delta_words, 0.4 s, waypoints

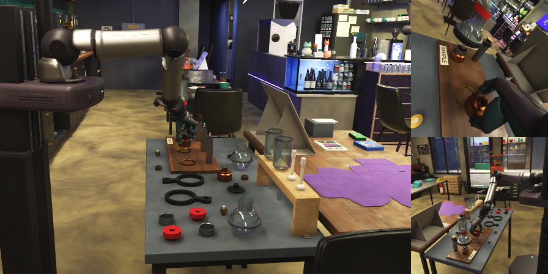R -77 469 1682, 0 100 -1, 57 1 82, 48, tips 16 18 124, 24 81 126, 6 80 125, -10 43 56, -22 42 51. Base. Camera 544, 1 26 97, 100 -3 0

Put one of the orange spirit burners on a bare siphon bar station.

R left 6 down 14 away 40 ccw 2 close 15t502531491i497483497m500484496r500500500l501499501 B500500500
